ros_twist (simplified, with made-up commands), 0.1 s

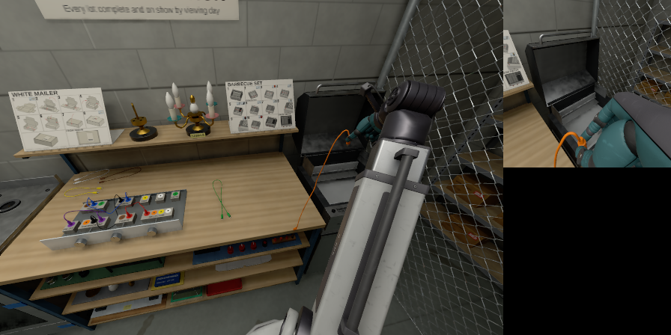R 472 -287 542, 45 29 -84, 46 -89 -6, 0, tips 14 38 121, 16 60 122, 7 33 72, -8 29 65, -18 31 58. Base. Camera 37 149 826, 77 -18 -61, -23 -97 0

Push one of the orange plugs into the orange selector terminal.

twist: {linear: {x: -0.004, y: 0.003, z: 0.002}, angular: {x: 0.00, y: 0.00, z: 0.00}}
gripper: {position: 0.000}
thumb: {thumb_x: 0.000, thumb_y: 0.000, thumb_z: 0.000}
index: {index_x: 0.000, index_y: 0.000, index_z: 0.000}
middle: {middle_x: 0.000, middle_y: 0.000, middle_z: 0.000}
ring: {ring_x: 0.000, ring_y: 0.000, ring_z: 0.000}
little: {little_x: 0.000, little_y: 0.000, little_z: 0.000}
cmd_vel: {linear: {x: -0.029, y: 0.271}, angular: {z: 0.00}}
